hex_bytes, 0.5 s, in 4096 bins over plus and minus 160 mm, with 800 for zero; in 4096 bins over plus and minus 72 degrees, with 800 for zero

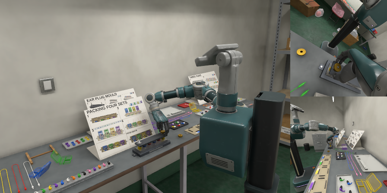R 85 586 1232, -1 100 0, 55 0 -84, 37, tips 15 21 124, 24 73 125, 7 73 126, -10 41 65, -21 39 59. Base. Camera 668, -1 27 96, 100 5 0

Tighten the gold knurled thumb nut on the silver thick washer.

80780D7F78057FB6E69E57FC8128008008008008007F3800800800800800800800800800800
